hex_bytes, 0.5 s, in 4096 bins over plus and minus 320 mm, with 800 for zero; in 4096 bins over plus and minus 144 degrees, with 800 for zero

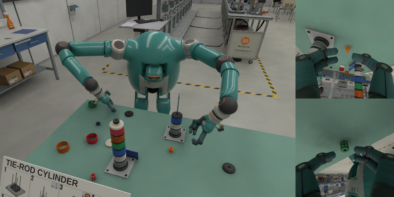R -212 716 1006, 39 87 31, -50 -9 86, 41, tips 0 -30 131, 12 28 131, -12 28 131. L 214 651 678, -49 86 12, -9 9 -99, 30, tips 0 24 129, 12 -23 131, -12 -23 131. Base. Camera 746, 0 54 84, 100 -1 0

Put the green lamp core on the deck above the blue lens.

83C7F7871800800800C8D80080D8008007F68028007F7802800800800800800800C25800800800800800800800800800800800800
